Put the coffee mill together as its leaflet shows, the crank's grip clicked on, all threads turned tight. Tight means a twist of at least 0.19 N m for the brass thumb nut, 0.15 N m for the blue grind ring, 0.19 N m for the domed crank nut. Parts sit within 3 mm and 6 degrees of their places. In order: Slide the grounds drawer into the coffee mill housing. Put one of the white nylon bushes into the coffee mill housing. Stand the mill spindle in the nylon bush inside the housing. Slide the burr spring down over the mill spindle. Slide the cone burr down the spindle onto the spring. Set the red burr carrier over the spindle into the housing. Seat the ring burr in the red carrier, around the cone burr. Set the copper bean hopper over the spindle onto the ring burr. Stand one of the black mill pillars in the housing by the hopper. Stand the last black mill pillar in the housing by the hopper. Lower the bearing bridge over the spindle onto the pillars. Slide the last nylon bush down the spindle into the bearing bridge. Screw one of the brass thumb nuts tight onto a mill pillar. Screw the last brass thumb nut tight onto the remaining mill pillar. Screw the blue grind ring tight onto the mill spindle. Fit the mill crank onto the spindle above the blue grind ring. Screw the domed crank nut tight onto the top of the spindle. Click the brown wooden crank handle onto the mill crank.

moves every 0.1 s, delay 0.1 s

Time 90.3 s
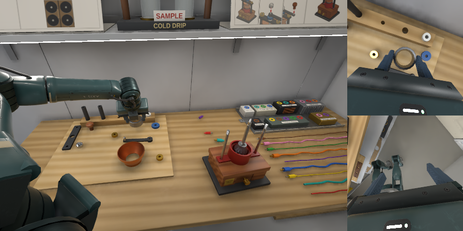C535 R597547239501600500582499442110e607505165 L463603390491588546598500520057e407538327 E535535

L550472473
L550472472
L551472472
L551472472e540481516
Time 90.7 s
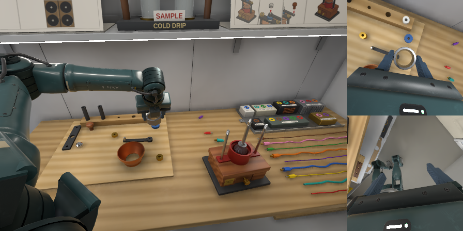C535 R597547239501600500582499442110e607505165 L482593380491588546598500520057e416534332 E535535

L550472473e541478513
L549472474e543478510
L550472473
L551472473
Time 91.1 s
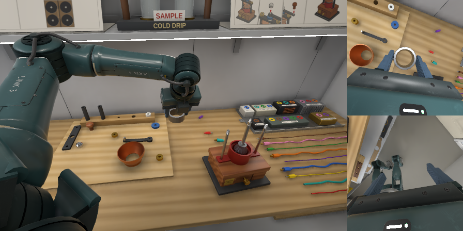C535 R597547239501600500582499442110e607505165 L504580368491588546598500520057e434525338 E535535

L551471473
L550472473501500499500
L550472473
L550472473
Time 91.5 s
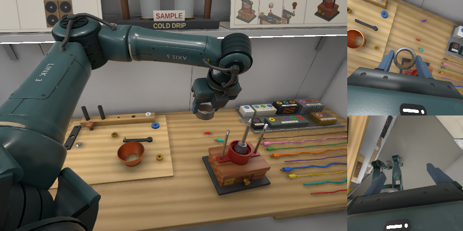C535 R597547239501600500582499442110e607505165 L525568356491588546598499520057e456518338 E535535

L548473474e549483484
L543477476e544485482
L531487482
L519499490
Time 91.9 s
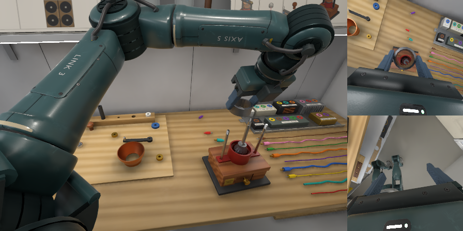C535 R597547239501600500582499442110e607505165 L546557344491588547598499520057e477511332 E535535

L508507496
L502509499
L500506500
hold
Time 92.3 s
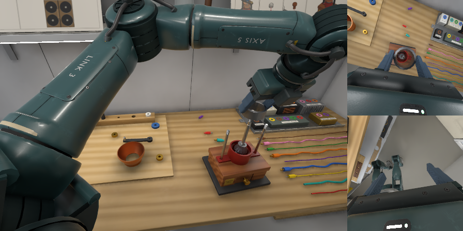C535 R597547239501600500582499442110e607505165 L551559341492588547598499520057e482512330 E535535

hold
hold
L500504500
L500510500
L500520500501500500500
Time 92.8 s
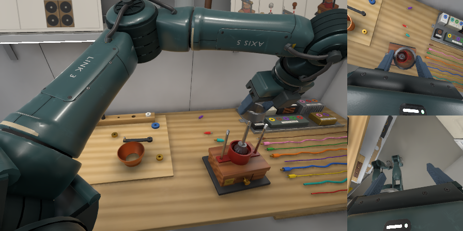C535 R597547239501600500582499442110e607505165 L551560341492588547598499520057e482512331 E535535

L500529500
L499535500
L499538500501500500500
L500536500
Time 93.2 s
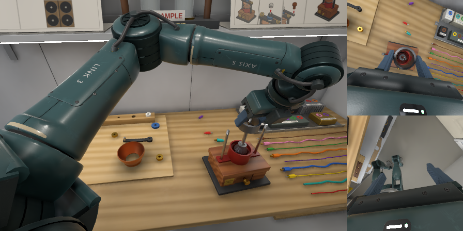C535 R597547239501600500582499442110e607505165 L551574342491588548598499520057e483520333 E535535

L500533499501500501500
L500523499
L500514499
L500506500
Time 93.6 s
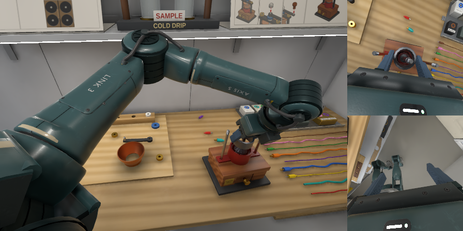C535 R597547239501600500582499442110e607505165 L551586342491587549598499520057e485524334 E535535

L500501500
hold
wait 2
L500500500
L500502500
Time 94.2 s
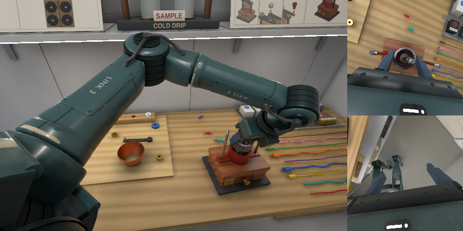C535 R597547239501600500582499442110e607505165 L551587342491587549598499520057e485525334 E535535

L500505500
L500507500
L500507500
L500507500
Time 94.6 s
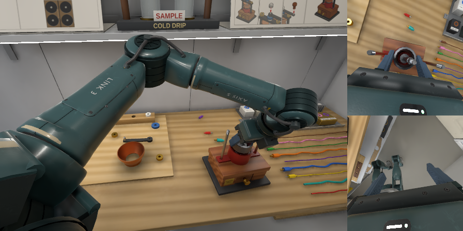C535 R597547239501600500582499442110e607505165 L551589342491587549598499520057e485526334 E535535

L500505500
L500504500
hold
hold
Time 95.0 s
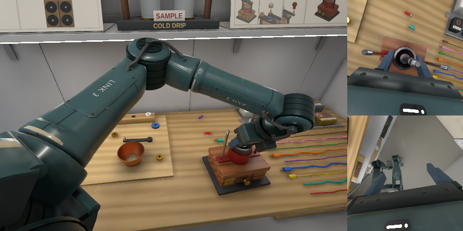C535 R597547239501600500582499442110e607505165 L551592342491587549598499520057e486528334 E535535

hold
L500500500500500500517
hold
hold
hold
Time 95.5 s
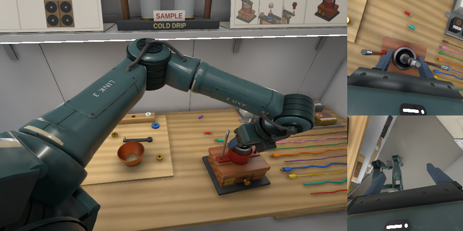C535 R597547239501600500582499442110e607505165 L551592342491587549598499520068e486528334 E535535

hold
hold
L501499497
L502496492
L501491484
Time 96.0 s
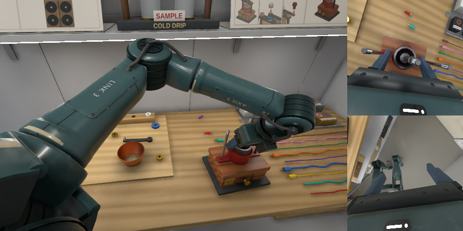C535 R597547239501600500582499442110e607505165 L551592341491587549598499520074e486528334 E535535

L499487477499501500500
L488487475497503499500e491488501
L470489479495505499500
L454492486493507499500
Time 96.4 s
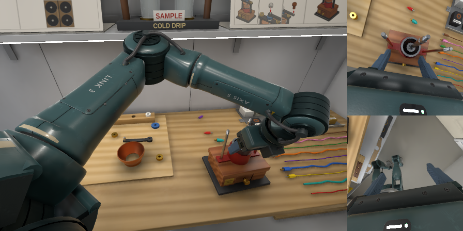C535 R597547239501600500582500442110e607505165 L548587332493588547598499517074e485524333 E535535

L444497494491509499500
L439504502490510500500
L439511510489510500500
L439515516489509501500
